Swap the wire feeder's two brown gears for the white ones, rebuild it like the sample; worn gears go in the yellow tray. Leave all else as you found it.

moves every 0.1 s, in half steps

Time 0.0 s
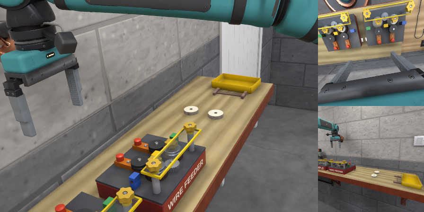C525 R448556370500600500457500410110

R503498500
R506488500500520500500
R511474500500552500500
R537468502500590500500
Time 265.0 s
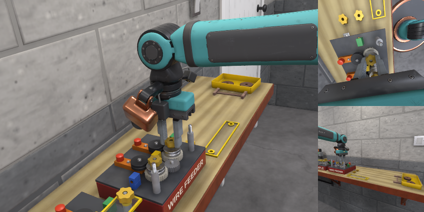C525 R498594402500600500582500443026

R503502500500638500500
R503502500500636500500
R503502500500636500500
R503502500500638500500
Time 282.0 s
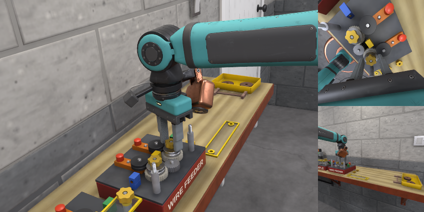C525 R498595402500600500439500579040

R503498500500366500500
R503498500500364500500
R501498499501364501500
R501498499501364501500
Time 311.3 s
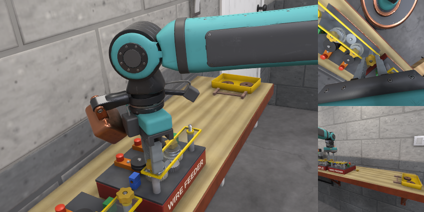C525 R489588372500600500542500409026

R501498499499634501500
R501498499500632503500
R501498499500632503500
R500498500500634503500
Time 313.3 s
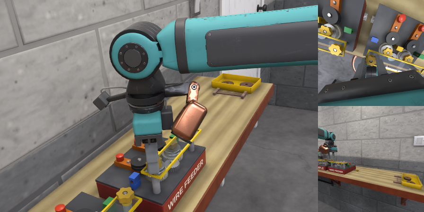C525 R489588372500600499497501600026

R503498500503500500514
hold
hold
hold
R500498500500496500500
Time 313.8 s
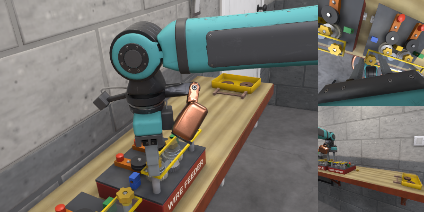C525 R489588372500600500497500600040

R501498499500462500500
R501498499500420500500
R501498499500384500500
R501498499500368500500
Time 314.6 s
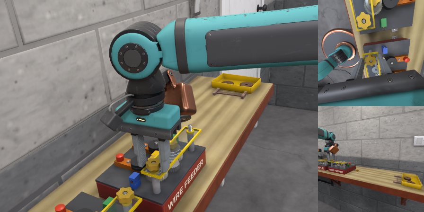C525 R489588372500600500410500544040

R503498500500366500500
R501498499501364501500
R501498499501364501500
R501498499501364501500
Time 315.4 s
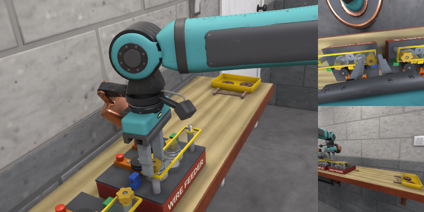C525 R489588372500600500470500405040

R501498499500364500500
R503498500500364500500
R503498500500366500500
R503498500500366500500
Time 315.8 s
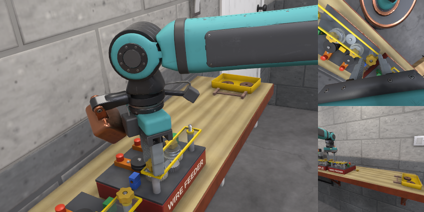C525 R489588372500600500549500413040

R501498499500366500500
R501498499500364500500
R501498499500364500500
R503498500500364500500
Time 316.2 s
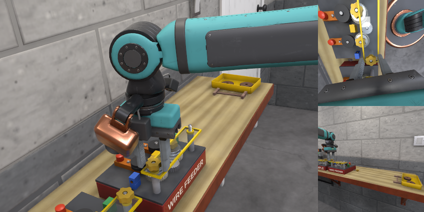C525 R489588372500600500597500476040

R501498499500366500500
R501498499500366500500
R501498499500366500500
R503498500501390499460
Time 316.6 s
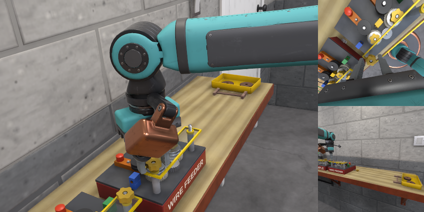C525 R489588372499600500585500553040

R503498500501432499500
hold
R501498499500494500500
R501498499500524500500
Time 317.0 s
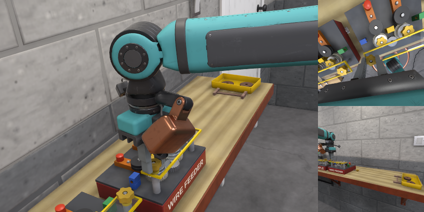C525 R489588372500600500565500576026

R501498499500568500500
R501498499500608500500
R501498499500630500500
R501498499500634500500
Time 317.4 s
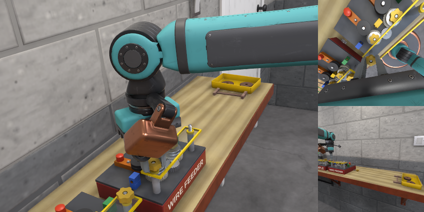C525 R489588372500600500594500534026

R501498499499634501500
R501498499499634501500
R501498499499636501500
R501498499499636501500
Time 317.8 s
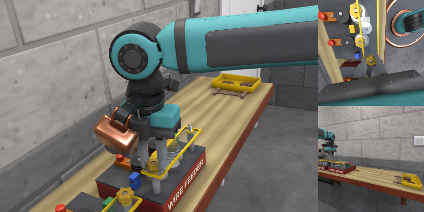C525 R489588372500600500589500455026

R501498499499636501500
R501498499500634503500
R501498499500634503500
R501498499500634503500
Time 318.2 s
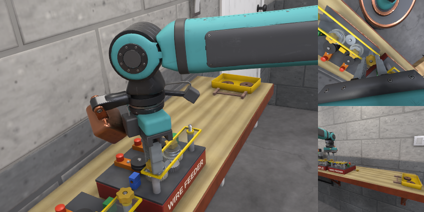C525 R489588372500600500529500404026

R500498500501636501500
R500498500501636501500
R500498500501636501500
R500498500501634501500
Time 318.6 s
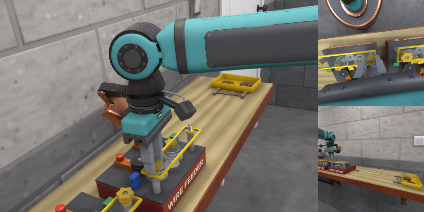C525 R489588372501600500459500409026

R500498500501634501500
R500498500501634501500
R500498500501636501500
R501498501501636501500
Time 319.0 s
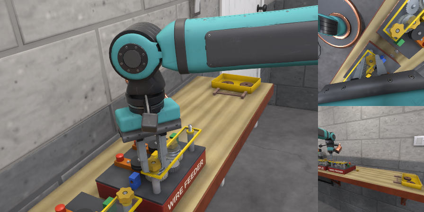C525 R489588372500600499403500476026

R501498501501636501500
R501498501501634501500
R501498501501634501500
R503498500501634501500
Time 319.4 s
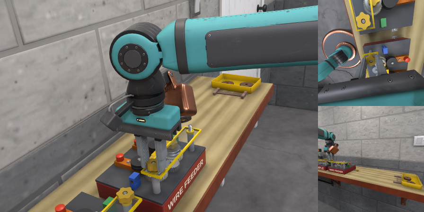C525 R489588372500600499416500554026

R503498500500636500500
R503498500500636500500
R503498500500622500500
R503498500500582500500
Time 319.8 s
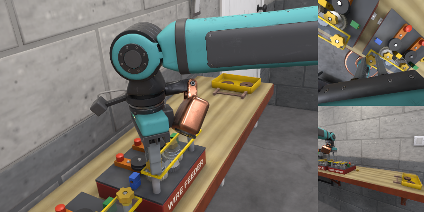C525 R489588372500600500480500598026

hold
hold
hold
R503498500501500499515
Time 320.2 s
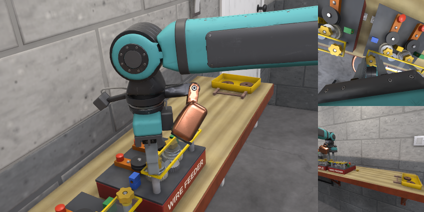C525 R489588372500600500497500600026

hold
hold
hold
R501498499500498500500
R501498499500466500500
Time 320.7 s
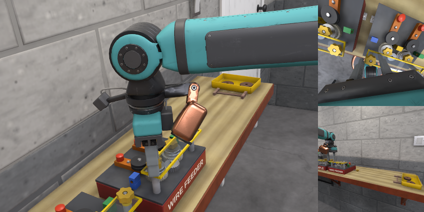C525 R489588372500600500497500600041

R501498499500424500500
R501498499500386500500
R501498499500370500500
R503498500500366500500
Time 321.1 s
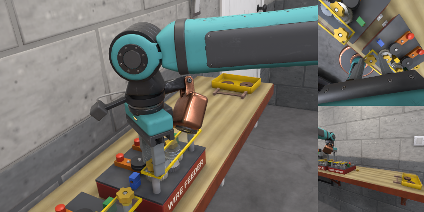C525 R489588372500600500445500584041

R503498500500364500500
R503498500500364500500
R501498499500364500500
R501498499500366500500
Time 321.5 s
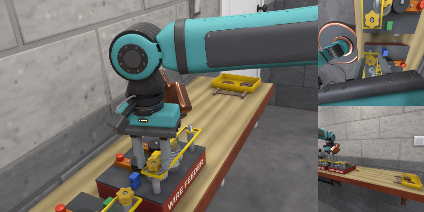C525 R489588373500600500402500517041

R501498499500366500500
R501498499501366501500
R501498499501364501500
R503498500500364500500
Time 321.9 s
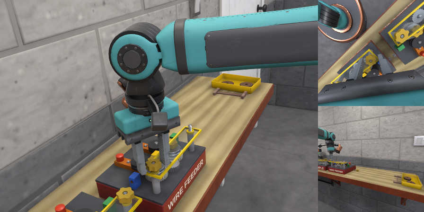C525 R489588372500600500419500441041

R503498500500364500500
R503498500500366500500
R503498497500366500500
R501496499500366500500
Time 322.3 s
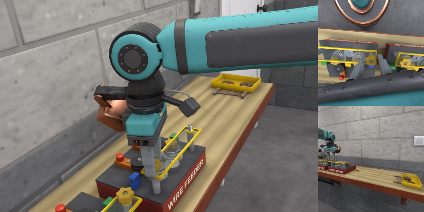C525 R489588372500600500488500401041

R501498499500366500500
R503498500500366500500
R503498500500366500500
R503498500500364500500
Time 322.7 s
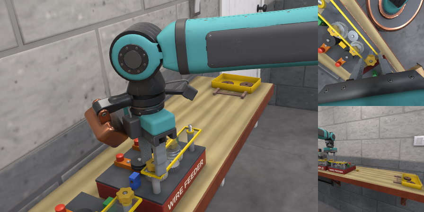C525 R489588372500600500563500422041

R500498500500364500500
R501498499500364500500
R501498499500366500500
R501498499500366500500
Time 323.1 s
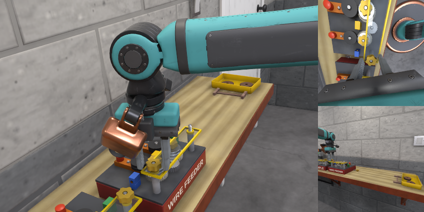C525 R489588372499600500600501493041

R503498500501366499500
R503498500501366499500
R503498500501366499500
R501498499499376499460
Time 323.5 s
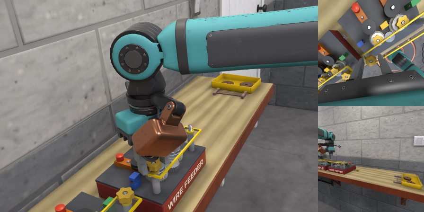C525 R489588373500600500574500567041

R501498499499414499500
R501498499500456500500
hold
R501498499500508500500
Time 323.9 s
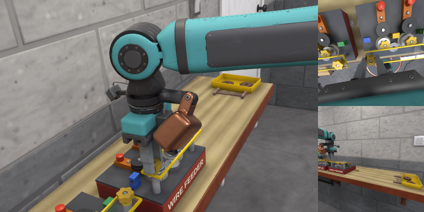C525 R489588372500600500544500590026

R501498499500550500500
R503498500500592500500
R501498499500624500500
R501498499500632500500
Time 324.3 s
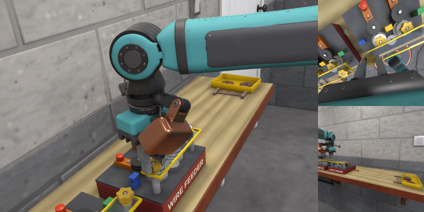C525 R489588372500600500577500563026

R501498499500634500500
R501498499500634500500
R501498499500634500500
R501498499500634500500
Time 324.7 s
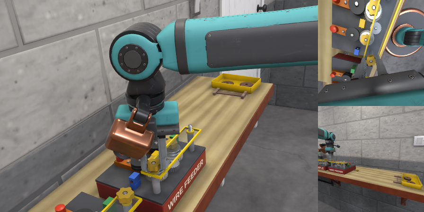C525 R489588372500600500599500488026

R501498499500632500500
R501498499500632500500
R501498499500634500500
R501498499501634501500
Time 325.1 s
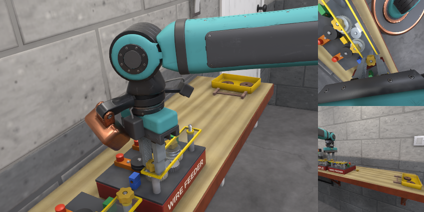C525 R489588372500600500569500427026

R501498499501634501500
R501498499501634501500
R500498500501634501500
R500498500501634501500
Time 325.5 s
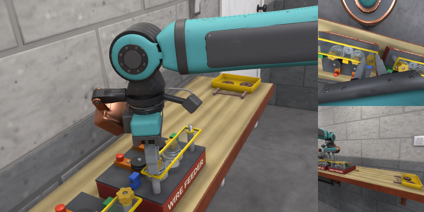C525 R489588372500600500485500401026

R500498500501632501500
R500498500501634501500
R500498500501634501500
R500498500501634501500
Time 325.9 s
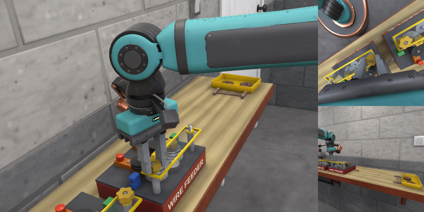C525 R489588372500600500418500442026

R500498500501632501500
R501498501501632501500
R501498501501634501500
R501498501501634501500
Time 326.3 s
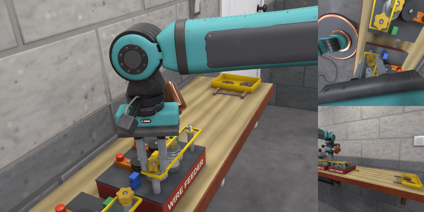C525 R489589372500600500402500518026

R501498501501634501500
R503498500501634501500
R503498500500634500500
R501498499500602500500
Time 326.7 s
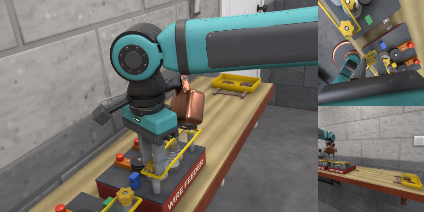C525 R489589372500600500443500582027

R501498499500558500500
hold
hold
hold
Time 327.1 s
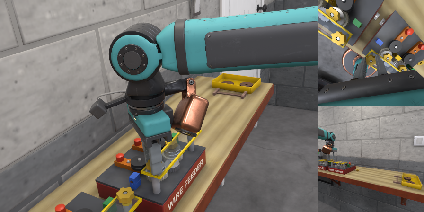C525 R489589372500600500464500593026

R503498500500506500514
hold
hold
hold
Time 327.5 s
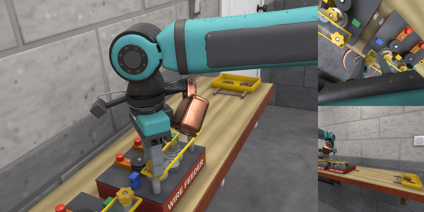C525 R489589372500600500466500594040

hold
hold
R501480499501498501500
R503464503501492501500
R506446527500474500500
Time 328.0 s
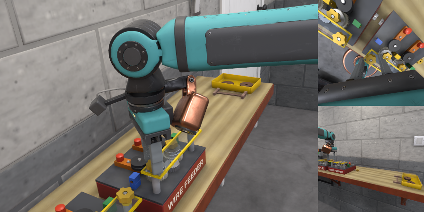C525 R489586372500600500465499594040

R512446557500452500500
R515458593500430500500
R519476613500416500500
R520492623501406499500
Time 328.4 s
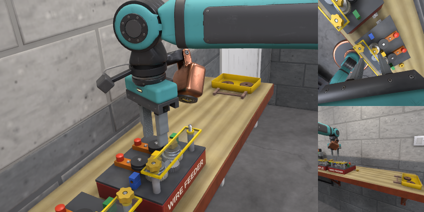C525 R491579385500600500434500576040

R520502623501402499500
R520510620503398500500
R521516617503396500500
R519522615503394500500
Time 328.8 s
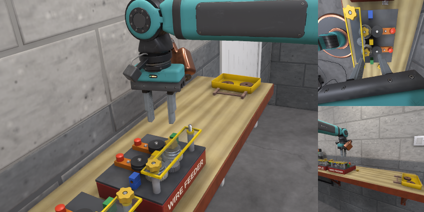C525 R494580406500600499403500525040

R518532611501394499500
R518542611501394499500
R518560606503392500500
R518578600501392501500
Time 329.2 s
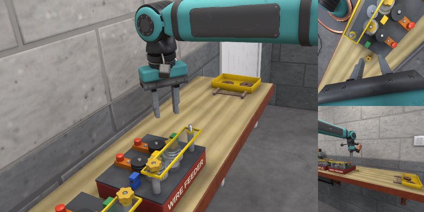C525 R497587425500600499407500463040

R515596581501396501500
R510606558503406500500
R506596533503422500500
R505572514503442500500
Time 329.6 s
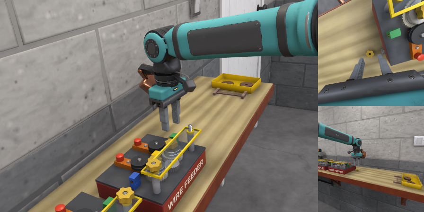C525 R499604437500600500443500418040

R503540506500466500500
R501518501500484500500
hold
hold
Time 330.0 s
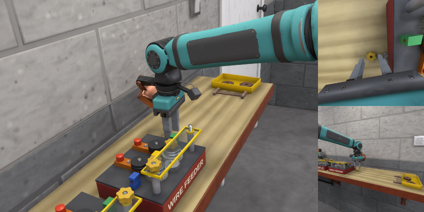C525 R499609438500600500456500410040

hold
R502512496
R502524496
R502532496
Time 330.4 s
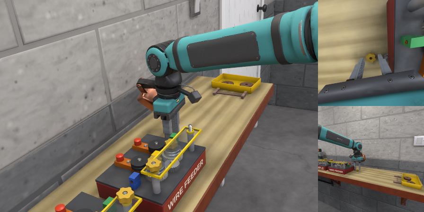C525 R499612438500600500456500410040

R501528499
R501518499
hold
R501500499
